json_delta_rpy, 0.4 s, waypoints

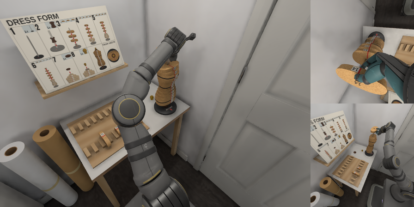R 452 -477 423, 71 -71 -3, -3 1 -100, 7, tips 14 27 104, 13 54 105, 5 38 53. Base. Camera -1 99 717, 52 -52 -67, -71 -71 0

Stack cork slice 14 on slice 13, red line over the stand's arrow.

{"arm": {"position": {"x": 0.0, "y": 0.4, "z": -28.2}, "rotation": {"roll": 0.2, "pitch": 0.4, "yaw": 0.2}, "grip": 0.00, "thumb": {"thumb_x": 0.5, "thumb_y": 6.5, "thumb_z": -2.0}, "index": {"index_x": 0.5, "index_y": -6.5, "index_z": -2.0}, "middle": {"middle_x": 0.0, "middle_y": -0.5, "middle_z": 0.7}}, "base": {"forward": 0.1, "left": 0.0, "turn_left": 0.0}}
